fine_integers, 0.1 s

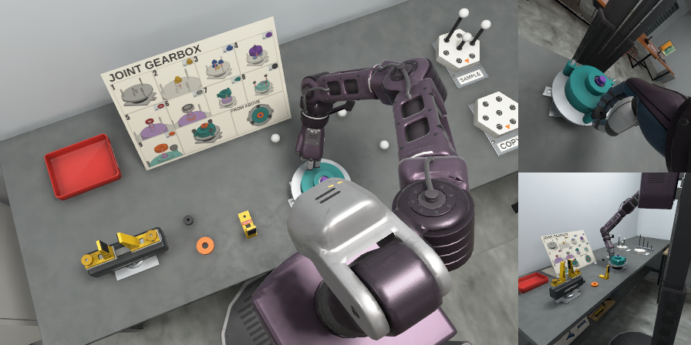R 359 -232 102, 0 0 -100, -79 62 0, 18, tips 13 22 104, 20 53 105, 6 52 105, -8 35 48, -18 35 43. Base. Camera 73 91 1207, 28 -16 -95, -52 -86 0
35950,-23166,10201,13767,-28215,-39,1824,1278,2154,10383,2036,5308,10532,553,5168,10524,-837,3515,4760,-1812,3476,4277,0,0,0

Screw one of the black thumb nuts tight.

35910,-23420,10145,5852,-30871,9,377,1636,3908,9820,1882,4387,10241,492,4371,10169,-893,3564,4713,-1796,3519,4228,9,-5,-4
